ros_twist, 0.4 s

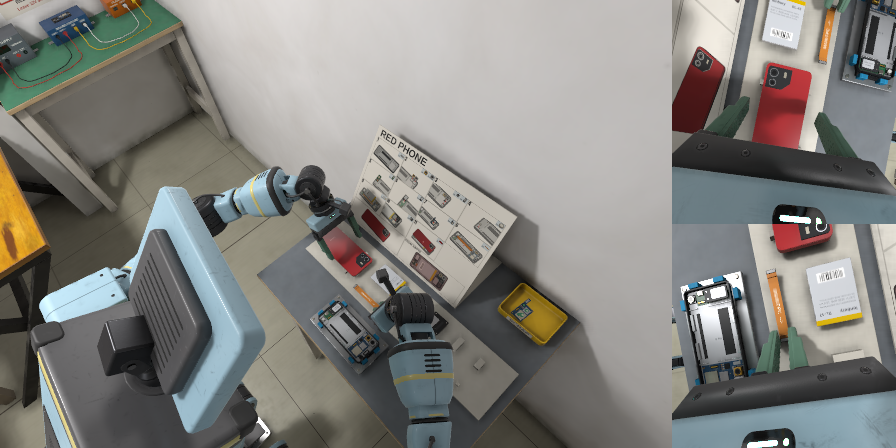R 581 -93 29, 1 49 -87, 100 1 1, 13. L 632 103 56, -1 -49 -87, -100 1 0, 92. Base. Camera 320 -391 1025, 29 48 -83, 75 -65 -11

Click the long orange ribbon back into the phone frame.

right_twist: {linear: {x: -0.020, y: -0.002, z: 0.064}, angular: {x: 0.00, y: 0.00, z: 0.00}}
right_gripper: {position: 0.000}
left_twist: {linear: {x: 0.000, y: 0.000, z: 0.000}, angular: {x: 0.00, y: 0.00, z: 0.00}}
left_gripper: {position: 0.092}
cmd_vel: {linear: {x: 0.000, y: 0.000}, angular: {z: 0.000}}
